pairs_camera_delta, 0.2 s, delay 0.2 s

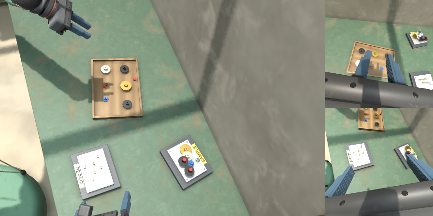R -146 242 780, 4 -36 93, 95 -27 -15, 110. L -249 -256 1005, 66 33 67, 9 86 -51, 32. Camera 1143, 15 -43 -89

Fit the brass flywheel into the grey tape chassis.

R: position x=+0 y=+0 z=+0 rotation rx=+0.0 ry=+0.1 rz=+0.0 | L: position x=+24 y=+53 z=+83 rotation rx=+1.8 ry=-1.4 rz=+5.1
